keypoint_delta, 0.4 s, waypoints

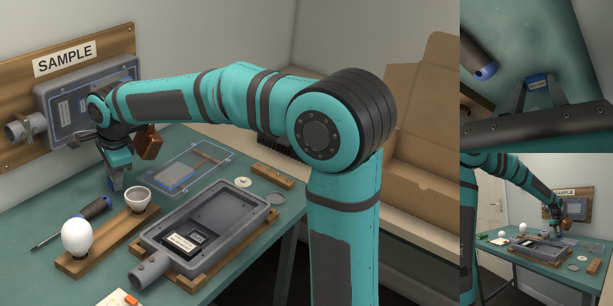R -241 728 965, -9 99 15, -51 -17 84, 39. Camera 751, 3 55 83, 100 -5 0

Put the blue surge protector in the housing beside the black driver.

R501490500478493532518506467
